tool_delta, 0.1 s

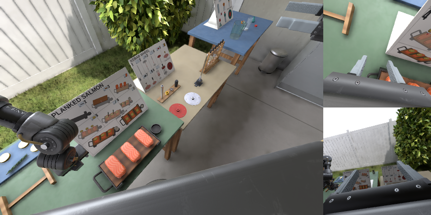R 343 144 413, -79 7 60, 60 -3 80, 110. L -368 617 141, -23 96 15, 61 2 80, 58. Base. Camera 727, 0 82 58, 100 0 0

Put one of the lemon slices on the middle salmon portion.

R500500500500500500500 L545459509500504498500 B500500500
